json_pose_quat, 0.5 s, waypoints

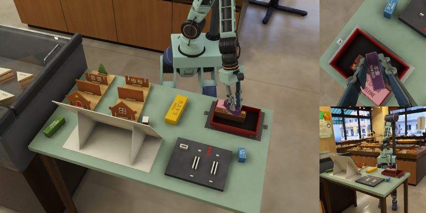R 471 153 130, 33 19 -93, 52 -85 1, 26. Base. Camera 1454 -210 1180, -68 1 -73, 3 100 -1
{"arm": {"position": [0.471, 0.153, 0.130], "rotation": [0.050, -0.945, -0.265, -0.187], "gripper": 0.026}, "base": [0.000, 0.000, 0.000]}

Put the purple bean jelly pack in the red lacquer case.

{"arm": {"position": [0.435, 0.250, 0.118], "rotation": [0.100, -0.831, -0.522, -0.164], "gripper": 0.016}}
